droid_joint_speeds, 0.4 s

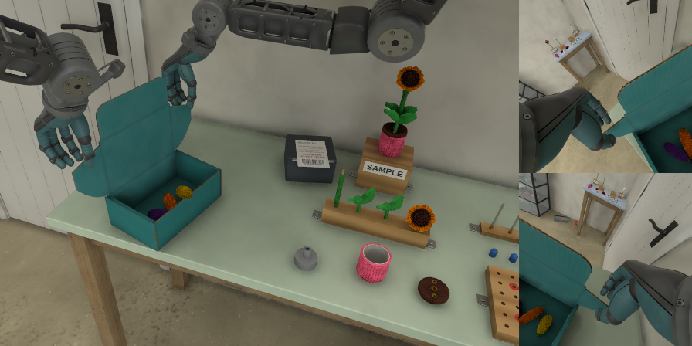R joints 20 4 -55 83 13 -65 24, 426 98 975, -20 -2 -98, 83 54 -18, 26, tips 16 26 124, 21 66 126, 4 68 125, -12 68 122. L joints -11 75 -50 126 1 -60 113, 271 334 976, -10 -16 -98, -82 -55 17, 24, tips 15 -27 125, 21 -64 126, 4 -68 125, -13 -68 121. Torso joints 630. Base. Camera -440 314 1452, 71 -35 -61, -40 -91 5

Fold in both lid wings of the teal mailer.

[-0.02, -0.01, -0.01, -0.08, -0.02, 0.08, 0.00, 0.87, -0.001, 0.010, 0.000, 0.000, -0.017, -0.001, 0.000, -0.012, 0.000, 0.000, -0.015, 0.000, 0.10, -0.08, -0.14, -0.10, -0.06, 0.03, 0.03, 0.93, 0.000, -0.014, 0.000, 0.000, 0.017, -0.001, 0.000, 0.016, 0.000, 0.000, 0.015, 0.000, 0.001, 0.000, 0.000, 0.000]
